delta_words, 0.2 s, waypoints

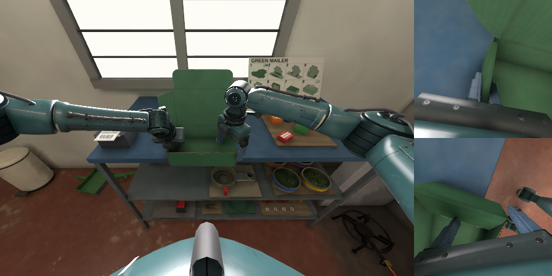R 84 366 378, -1 100 1, 54 2 -84, 100. L -136 401 446, 0 84 54, 100 0 -1, 9. Base. Head 0 40. Camera 1247, 0 64 77, 100 0 0

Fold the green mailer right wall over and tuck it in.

R right 11 down 4 away 3 tipnear 1 ccw 10 tipright 1 close 1 L left 1 down 13 near 1 ccw 1 close 2 B500500500
